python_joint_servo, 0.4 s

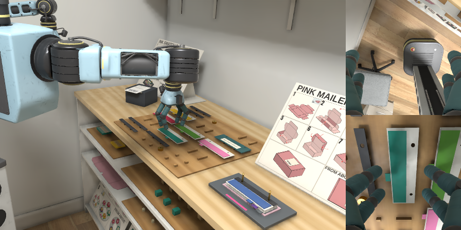R joints 89 57 -102 94 89 -77 66, 497 -296 63, 0 0 -100, 87 -49 0, 54, tips 19 -35 131, 19 35 131, -19 35 131, -19 -35 131. L joints 109 60 -93 116 -76 98 -33, 416 223 237, 0 0 -100, 0 -100 0, 112, tips 19 66 131, 19 -66 131, -19 -66 131, -19 66 131. Torso joints 672. Base. Camera -509 -827 538, 83 43 -36, 48 -88 4
right.servo_j([1.555, 1.002, -1.777, 1.644, 1.547, -1.353, 1.156])
right.gripper.move(0.054)
right.move_thumb(0.019, -0.035, 0.131)
right.move_index(0.019, 0.035, 0.131)
right.move_middle(-0.019, 0.035, 0.131)
right.move_ring(-0.019, -0.035, 0.131)
left.servo_j([1.897, 1.043, -1.623, 2.018, -1.323, 1.706, -0.582])
left.gripper.move(0.112)
left.move_thumb(0.019, 0.066, 0.131)
left.move_index(0.019, -0.066, 0.131)
left.move_middle(-0.019, -0.066, 0.131)
left.move_ring(-0.019, 0.066, 0.131)
torso.move(0.672)
base.move(0.000, 0.000, 0.000)

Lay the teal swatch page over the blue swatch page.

right.servo_j([1.521, 1.019, -1.790, 1.643, 1.525, -1.311, 1.144])
